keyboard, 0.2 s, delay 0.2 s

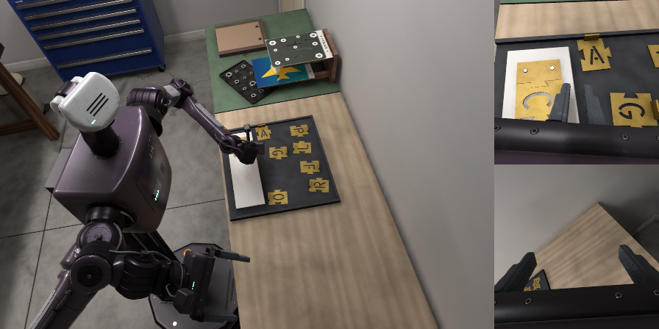R -102 762 218, 80 60 4, -27 42 -86, 110. L -101 1218 945, 4 68 73, 100 0 -6, 16. Base. Camera 2194, -9 82 57, 99 10 0

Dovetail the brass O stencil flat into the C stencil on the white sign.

L> d19 s12 e13
